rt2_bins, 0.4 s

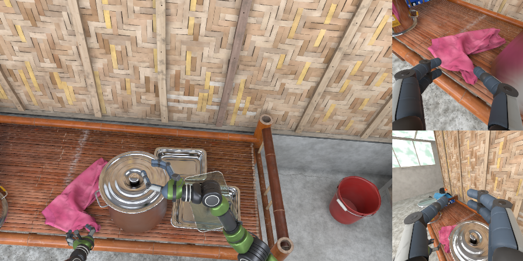R 450 495 694, 59 81 4, 81 -59 0, 35, tips 0 -27 146, 12 26 147, -12 26 146. L 399 836 160, 71 44 -54, 53 -85 0, 60, tips 0 39 146, 12 -38 146, -12 -38 147. Camera -176 384 1783, 60 -3 -80, 4 -100 7

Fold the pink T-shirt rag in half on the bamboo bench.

0 128 128 128 128 128 128 185 128 128 128 128 128 128 128 128 128 141 128 118 133 143 138 56 128 144 128 128 112 128 128 112 128
